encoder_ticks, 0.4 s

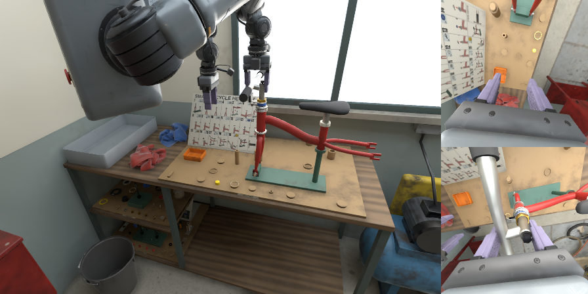R joints 116 2 -115 86 -68 28 -47, 495 17 423, 0 0 -100, 64 -77 0, 61. L joints 113 36 -120 128 -66 5 -52, 371 166 347, 0 0 -100, -77 -64 0, 56. Torso joints 522. Base. Camera -79 -694 698, 42 75 -50, 85 -52 -6
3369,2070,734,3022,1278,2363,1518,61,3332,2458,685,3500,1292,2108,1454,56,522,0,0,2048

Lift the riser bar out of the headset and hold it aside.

3374,2070,737,3021,1274,2367,1516,51,3332,2457,685,3499,1292,2108,1453,56,522,0,0,2048
